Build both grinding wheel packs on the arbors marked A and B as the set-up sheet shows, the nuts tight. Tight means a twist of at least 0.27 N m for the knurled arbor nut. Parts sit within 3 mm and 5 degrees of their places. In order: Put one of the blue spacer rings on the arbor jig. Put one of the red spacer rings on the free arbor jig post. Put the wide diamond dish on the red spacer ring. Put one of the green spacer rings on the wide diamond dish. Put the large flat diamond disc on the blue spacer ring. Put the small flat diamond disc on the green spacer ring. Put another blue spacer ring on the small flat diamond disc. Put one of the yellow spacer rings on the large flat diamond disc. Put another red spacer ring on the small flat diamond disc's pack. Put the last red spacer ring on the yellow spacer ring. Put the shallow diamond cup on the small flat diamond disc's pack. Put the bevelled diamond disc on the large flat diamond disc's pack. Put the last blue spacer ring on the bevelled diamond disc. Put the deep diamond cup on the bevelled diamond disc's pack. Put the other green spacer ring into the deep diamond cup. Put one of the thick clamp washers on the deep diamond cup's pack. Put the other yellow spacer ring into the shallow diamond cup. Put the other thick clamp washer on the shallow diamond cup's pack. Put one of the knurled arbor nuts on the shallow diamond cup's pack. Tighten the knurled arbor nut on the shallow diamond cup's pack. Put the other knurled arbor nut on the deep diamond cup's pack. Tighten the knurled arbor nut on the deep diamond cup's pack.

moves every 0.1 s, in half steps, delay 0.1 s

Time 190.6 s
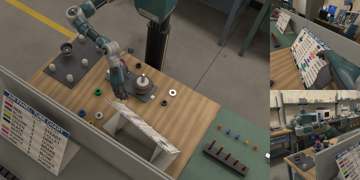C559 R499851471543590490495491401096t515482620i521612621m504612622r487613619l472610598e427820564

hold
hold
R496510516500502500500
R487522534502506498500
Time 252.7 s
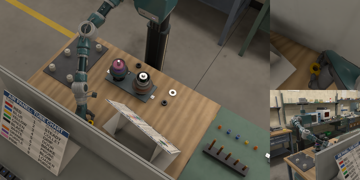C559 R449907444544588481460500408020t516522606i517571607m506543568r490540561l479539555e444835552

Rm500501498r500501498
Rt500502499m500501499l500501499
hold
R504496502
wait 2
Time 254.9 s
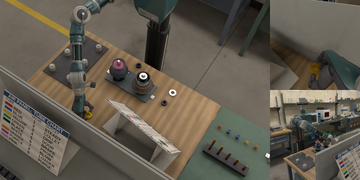C559 R448881444544587481460500409021t517522607i517571607m506544565r490541559l479541553e436805551

R504376502500498500500i501495499m500500498
R504376502498496502500t500503499m500500499e491436520
R504382504494494502500e493440520
R506404504486486506500t500502499i500496499m500500501r500500501l500499501e485468526
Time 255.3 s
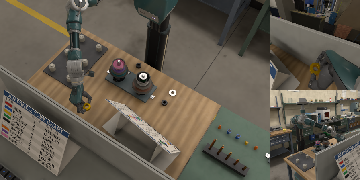C559 R448857444544588480461499408021t517522607i517571608m506545564r490542557l478542552e433789554

R506430504478478509500m500500502
R504454504472474509500t500503499
R502462504470474507500t500502499l501500500
R504464504470474505500t500503499i501495498
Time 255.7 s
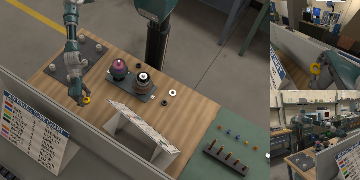C559 R449843444543586473475482405021t517522607i517571608m506544566r490542558l478541553e429785560

R504464504472476505500t500502499i501496498
R504476504476482503500
R502488502484488502500
R504498502492494500500
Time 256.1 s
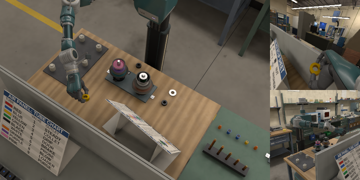C559 R448837445544582464490465407021t517522607i517571608m506545566r490542558l479541553e423796566

R504498500
hold
hold
hold
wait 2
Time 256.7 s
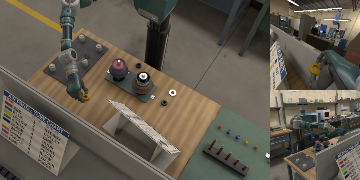C559 R448837444545581463491463408021t517522607i517571607m506545566r490542558l479541553e423800566

R502500502
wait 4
B495504500
B487510500
B476518500
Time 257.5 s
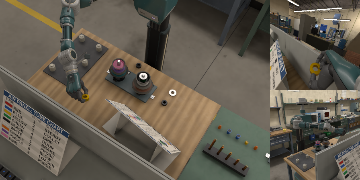C559 R448838445545581463491463408021t517522607i517571607m506545566r490542558l479541553e423800567

B467526500
B458532500
B452537499
B447541499
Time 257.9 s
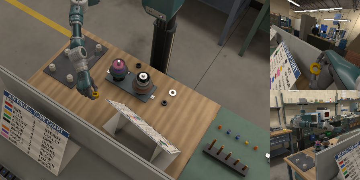C559 R463837450545581463491463408021t517522607i517571607m506545566r490542558l479541553e437799572

B445543499
B444544500
B444543500
B447542500
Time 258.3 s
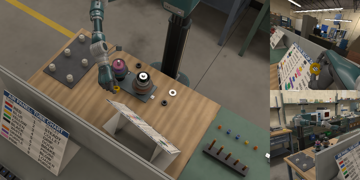C559 R489837459545581463491463408021t517522607i517571607m506545566r490542558l479541553e463800581

B451538500
B458533500
B465527500
B474520500
